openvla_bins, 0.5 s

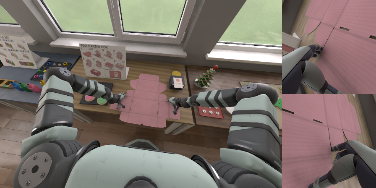R 255 99 788, 15 58 80, -50 -66 57, 62, tips 13 -11 103, 13 92 103, 5 37 63, -9 34 55. L -171 71 815, -13 60 79, -33 72 -61, 81, tips 12 31 89, 17 -111 89, 3 -111 90, -11 -111 88. Base. Head 7 58. Camera 736, 0 -53 -85

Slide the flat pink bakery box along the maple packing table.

136 163 107 129 104 89 145 128 128 128 128 126 129 128 128 128 128 128 128 119 170 102 129 148 160 255 128 128 128 128 128 128 128 129 128 128 128 128 128 128 128 128 128
